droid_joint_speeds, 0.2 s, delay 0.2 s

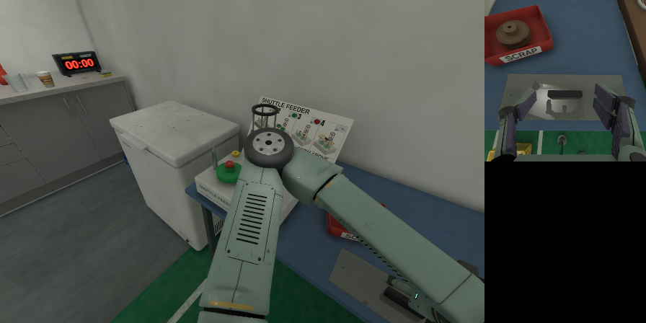R joints 25 106 87 138 111 90 -108, 273 -438 34, 31 -49 -82, -84 -54 1, 96. Torso joints 621. Base. Camera 239 -27 515, 76 -25 -59, -31 -95 0

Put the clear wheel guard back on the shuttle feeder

[0.01, -0.13, 0.28, -0.09, 0.24, -0.15, 0.08, 0.20, 0.000, 0.000, 0.000, 0.00]
